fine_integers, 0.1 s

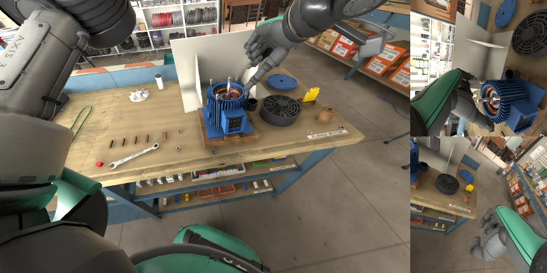R 381 -332 275, 1 1 -100, 99 17 1, 11, tips 18 29 106, 17 66 108, 7 43 74, -10 40 66, -22 39 60. L 508 57 231, -8 54 -84, -99 -14 1, 71, tips 15 12 123, 15 -105 124, 6 -43 75, -10 -41 66, -22 -39 59. Base. Head 21 43. Camera 139 30 412, 58 26 -77, 36 -93 -5
38144,-33205,27533,20230,24029,122,1087,1755,2872,10614,1730,6605,10798,658,4313,7386,-1005,4041,6586,-2158,3909,5963,50751,5695,23086,-20374,17752,6167,7123,1482,1182,12312,1486,-10549,12372,629,-4334,7452,-961,-4051,6610,-2171,-3935,5949,0,0,0,3692,7488

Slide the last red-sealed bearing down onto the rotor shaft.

38144,-33208,27532,20228,24029,121,1104,1756,2786,10635,1717,6556,10744,656,4356,7367,-1011,4039,6592,-2107,3914,5909,50750,5687,23090,-20365,17763,6150,5651,1488,43,12474,1486,-9523,12531,627,-4343,7429,-962,-4053,6623,-2157,-3936,5954,-8,12,1,3686,7488
